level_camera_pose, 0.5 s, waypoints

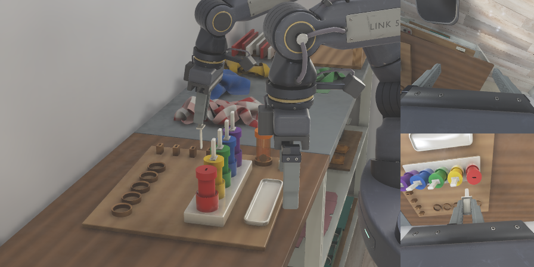R -11 508 1361, -16 99 5, -29 0 -96, 15. L 119 433 879, 0 100 0, -7 0 -100, 110. Base. Camera 758, -1 37 93, 100 2 0
R497627590484599505471500404015 L530608470500600500493500400110 B500500500

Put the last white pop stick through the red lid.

R500628583486599504471500404010
